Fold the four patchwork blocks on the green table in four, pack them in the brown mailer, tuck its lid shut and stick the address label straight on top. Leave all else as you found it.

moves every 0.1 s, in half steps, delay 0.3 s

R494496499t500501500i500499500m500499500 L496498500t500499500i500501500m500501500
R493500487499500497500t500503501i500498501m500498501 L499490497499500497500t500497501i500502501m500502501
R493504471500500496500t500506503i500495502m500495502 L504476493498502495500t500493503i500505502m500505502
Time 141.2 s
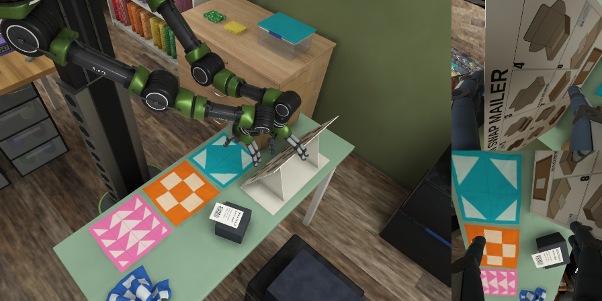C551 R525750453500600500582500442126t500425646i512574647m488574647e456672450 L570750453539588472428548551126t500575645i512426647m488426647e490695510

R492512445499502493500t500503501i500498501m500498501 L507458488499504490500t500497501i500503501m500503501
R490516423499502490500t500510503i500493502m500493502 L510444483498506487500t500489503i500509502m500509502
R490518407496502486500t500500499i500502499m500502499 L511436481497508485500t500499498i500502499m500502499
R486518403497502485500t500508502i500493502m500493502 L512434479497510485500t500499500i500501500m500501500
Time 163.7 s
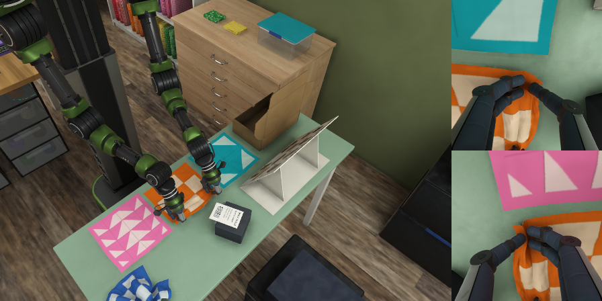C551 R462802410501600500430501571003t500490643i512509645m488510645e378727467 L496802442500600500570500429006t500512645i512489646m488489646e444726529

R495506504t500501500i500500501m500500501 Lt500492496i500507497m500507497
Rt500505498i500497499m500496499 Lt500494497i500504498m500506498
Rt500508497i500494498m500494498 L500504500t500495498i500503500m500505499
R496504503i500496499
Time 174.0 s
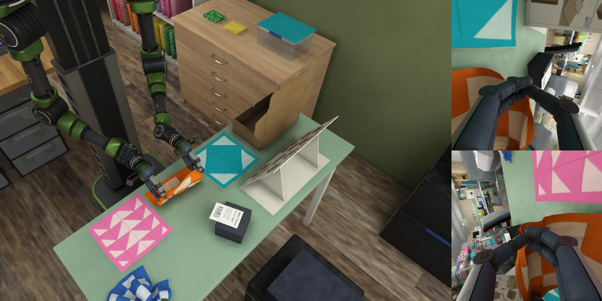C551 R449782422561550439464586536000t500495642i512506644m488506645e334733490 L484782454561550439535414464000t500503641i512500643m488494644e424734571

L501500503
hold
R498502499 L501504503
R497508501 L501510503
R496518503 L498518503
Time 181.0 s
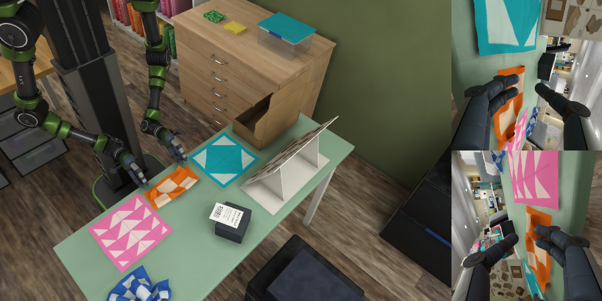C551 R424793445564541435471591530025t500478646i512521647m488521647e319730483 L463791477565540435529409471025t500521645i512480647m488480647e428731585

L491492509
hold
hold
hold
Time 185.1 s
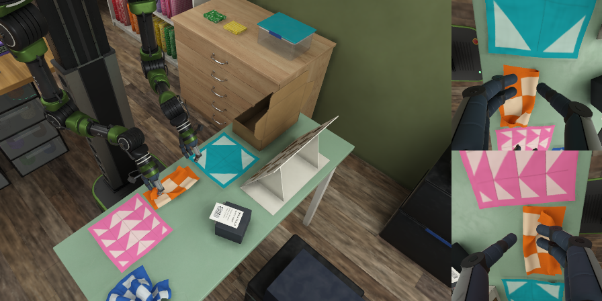C551 R441780429509599490430514570030t500476646i512523647m488522647e347734485 L475778469510599490570486430030t500524646i512477647m488477647e425734566

R496510511510500510500t500496500i500503500m500504500
R495520518518500517500t500496500i500504500m500505500
R495530522524500523500
R495538522528500527500t500495500i500505500m500505500
R494540519530500528500t500497500
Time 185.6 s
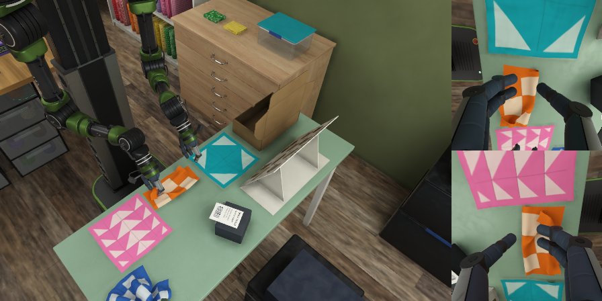C551 R441781429507599492430511571033t500474646i512524647m488524647e348734485 L475778469510599490570486430030t500524646i512477647m488477647e425734566

R493544517529500530500t500494500i500506500m500506500
R492546514527500529500
R491548511522500522500
R491550509
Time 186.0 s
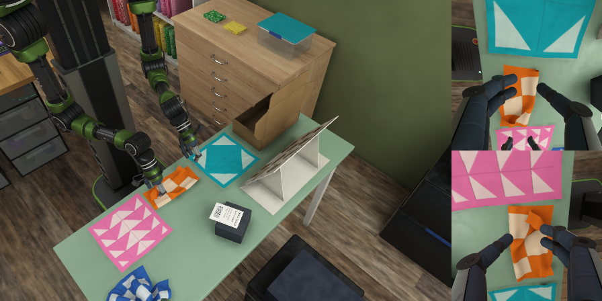C551 R440787433494600506430491571043t500469646i512529647m488529647e354734481 L475778469510599490570486430030t500524646i512477647m488477647e425734566

R490544506506500506500
R491536504
R490522506
R486512508
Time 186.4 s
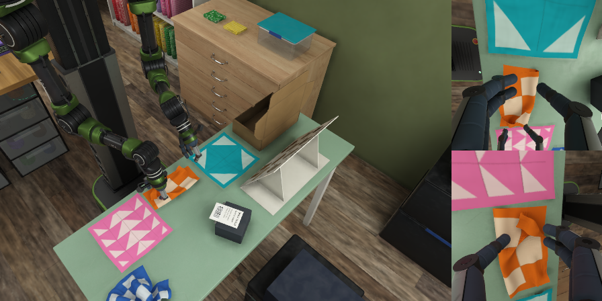C551 R439794435481596519432473569051t500465646i512533647m488533647e361733477 L475778469510599490570486430030t500524646i512477647m488477647e424734566

R479504513
R474500518
R470498520
R469498522
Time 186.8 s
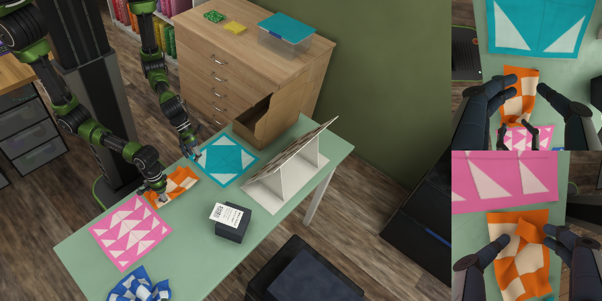C551 R437799435480596520433472568051t500465646i512533647m488533647e361733478 L475778469510599490570486430030t500524646i512477647m488477647e424734566

R469498522
R469498522
R469500522
R468500521
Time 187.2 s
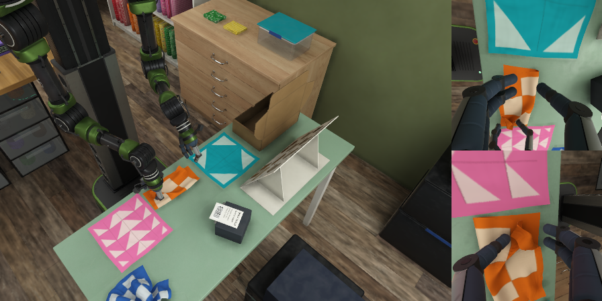C551 R433799438480596519433472568051t500465646i512533647m488533647e356734480 L475778469510599490570486430030t500524646i512477647m488477647e424734566

R468500521
R467498518
R467498518
R467498518
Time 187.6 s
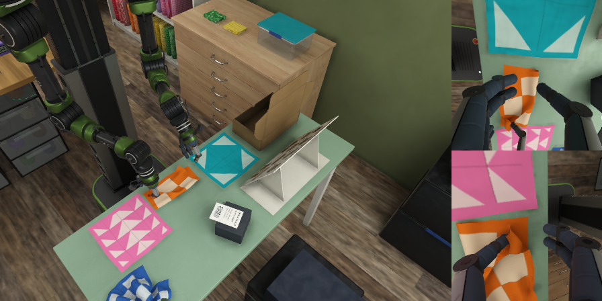C551 R428799441480596519433472568051t500465646i512533647m488533647e351734483 L475778469510599490570486430030t500524646i512477647m488477647e425734566

R467498518
R467498518
R466498520
R467496523
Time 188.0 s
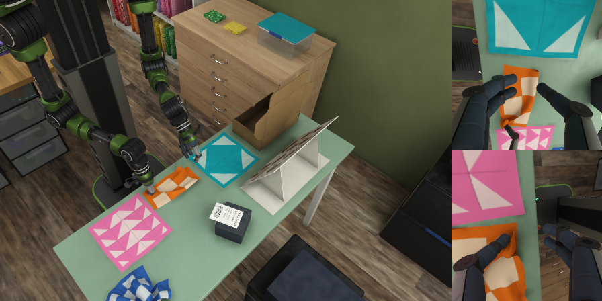C551 R423799444480596519433472568051t500465646i512533647m488533647e346734486 L475778469510599490570486430030t500524646i512477647m488477647e424734566

R469492522
R477490517
R482484511
R489480508
